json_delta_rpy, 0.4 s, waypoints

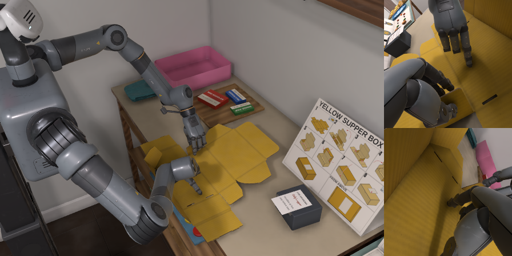R 505 -57 16, 38 -5 -92, 20 98 3, 73, tips 17 -14 121, 29 108 123, 6 44 75, -13 40 67. L 572 82 60, 2 10 -100, -3 99 9, 17, tips 17 -35 122, 26 -77 129, 6 -60 127, -14 -61 123. Base. Camera 39 -1065 1123, 34 72 -61, 88 -46 -6

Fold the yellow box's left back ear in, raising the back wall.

{"right": {"position": {"x": -1.9, "y": -2.2, "z": -22.2}, "rotation": {"roll": -1.2, "pitch": 1.0, "yaw": 0.6}, "grip": 0.61, "thumb": {"thumb_x": 3.5, "thumb_y": 6.1, "thumb_z": 0.8}, "index": {"index_x": 0.7, "index_y": 3.1, "index_z": -1.9}, "middle": {"middle_x": 0.0, "middle_y": -0.1, "middle_z": 0.2}, "ring": {"ring_x": 0.1, "ring_y": 0.0, "ring_z": -0.1}}, "left": {"position": {"x": 18.7, "y": 12.7, "z": 15.3}, "rotation": {"roll": -1.2, "pitch": 15.2, "yaw": 2.1}, "grip": 0.11, "thumb": {"thumb_x": 1.0, "thumb_y": -6.0, "thumb_z": -2.0}, "index": {"index_x": 0.3, "index_y": -0.6, "index_z": 0.0}, "middle": {"middle_x": 0.0, "middle_y": -0.1, "middle_z": 0.1}, "ring": {"ring_x": 0.5, "ring_y": 0.0, "ring_z": 0.0}}, "base": {"forward": 0.1, "left": 0.0, "turn_left": 0.0}}
